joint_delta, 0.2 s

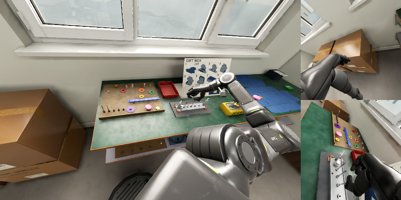R joints 126 128 -106 88 110 -76 -65, 214 -633 91, 7 4 -100, 91 40 8, 6, tips 18 31 108, 18 61 108, 6 43 74, -10 40 66, -21 39 60. L joints 111 66 -84 128 72 -83 63, 450 241 249, 0 0 -100, -100 0 0, 96, tips 15 12 123, 21 -106 124, 4 -106 125, -13 -107 122, -28 -104 102. Torso joints 196. Base. Head -46 41. Camera 120 -62 559, 42 -54 -73, -71 -70 10

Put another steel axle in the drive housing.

R490498495577488539570498t500501499i500500500m500500500r500500500l500500499 B500500500
